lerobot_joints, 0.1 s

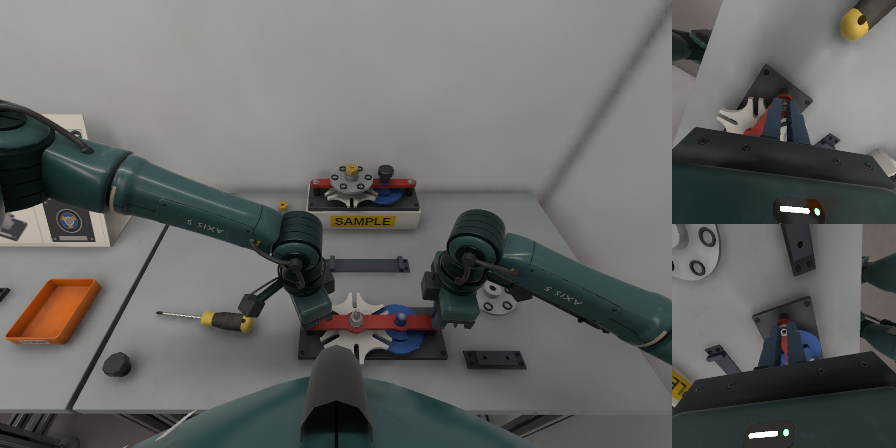R joints 40 44 -59 116 -123 98 156, 370 -182 64, -1 0 -100, -99 10 1, 10. L joints 92 19 -119 108 -98 63 -156, 370 49 65, 0 0 -100, 91 41 0, 9. Torso joints 500. Base. Head 0 46. Camera 110 0 570, 70 0 -72, 0 -100 0
{"right_j1.pos": 40.0, "right_j2.pos": 43.9, "right_j3.pos": -58.6, "right_j4.pos": 116.3, "right_j5.pos": -123.0, "right_j6.pos": 98.4, "right_j7.pos": 155.9, "right_grip.pos": 9, "left_j1.pos": 91.6, "left_j2.pos": 19.1, "left_j3.pos": -119.0, "left_j4.pos": 107.5, "left_j5.pos": -98.0, "left_j6.pos": 62.5, "left_j7.pos": -155.6, "left_grip.pos": 8, "t1.pos": 500.4, "forward.pos": 0.0, "left.pos": 0.0, "turn_left.pos": 0.0, "pan.pos": 0.1, "tilt.pos": 45.8}

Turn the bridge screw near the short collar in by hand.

{"right_j1.pos": 40.0, "right_j2.pos": 43.8, "right_j3.pos": -58.6, "right_j4.pos": 116.0, "right_j5.pos": -123.0, "right_j6.pos": 98.4, "right_j7.pos": 155.8, "right_grip.pos": 23, "left_j1.pos": 91.5, "left_j2.pos": 19.0, "left_j3.pos": -119.0, "left_j4.pos": 107.3, "left_j5.pos": -97.9, "left_j6.pos": 62.5, "left_j7.pos": -155.8, "left_grip.pos": 18, "t1.pos": 500.6, "forward.pos": -0.1, "left.pos": 0.0, "turn_left.pos": 0.0, "pan.pos": 0.2, "tilt.pos": 45.7}
